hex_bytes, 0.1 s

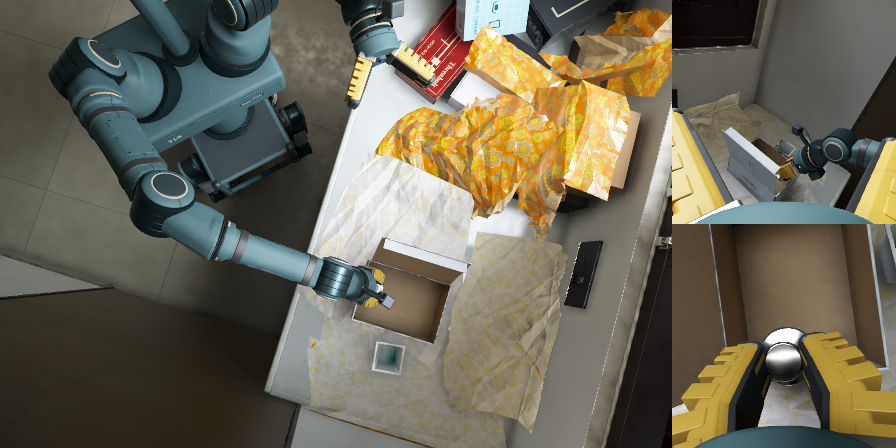R 84 1119 -51, 46 88 -13, -29 1 -96, 21. L 90 762 269, 32 7 -95, -94 -12 -32, 87. Camera 2060, 0 100 8, 100 0 0

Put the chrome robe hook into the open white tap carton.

8547F8832800800800D168007FF7FF801800800009
